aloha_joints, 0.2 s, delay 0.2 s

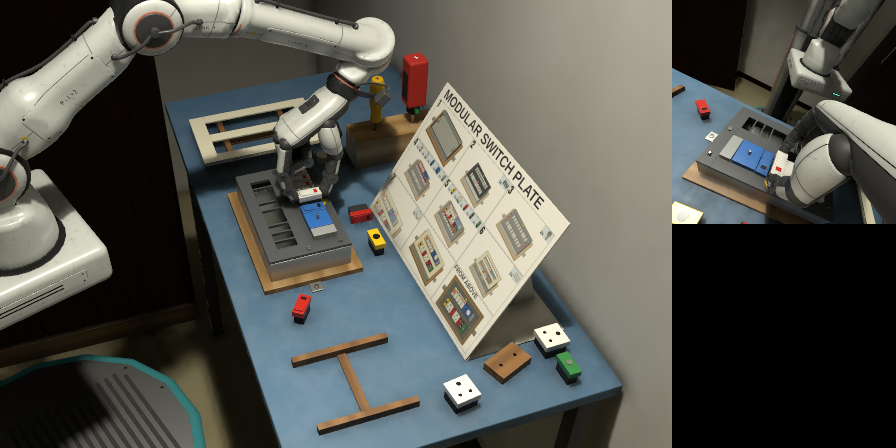R joints 15 49 67 -54 131 142, 559 -193 97, -10 -18 -98, -94 34 3, 23, tips 22 36 176, 22 96 178, 9 64 89, -14 60 80, -31 60 72. Torso joints 496. Base. Camera -160 -1231 1155, 45 59 -67, 79 -61 -1
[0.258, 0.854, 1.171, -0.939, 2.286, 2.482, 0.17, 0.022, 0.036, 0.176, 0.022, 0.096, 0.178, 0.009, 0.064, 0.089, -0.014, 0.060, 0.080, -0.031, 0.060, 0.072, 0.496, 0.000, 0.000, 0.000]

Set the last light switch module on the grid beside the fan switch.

[0.258, 0.868, 1.178, -0.913, 2.248, 2.508, 0.05, 0.024, 0.061, 0.170, 0.025, 0.073, 0.171, 0.009, 0.064, 0.089, -0.014, 0.061, 0.080, -0.031, 0.059, 0.072, 0.496, 0.000, 0.000, 0.000]
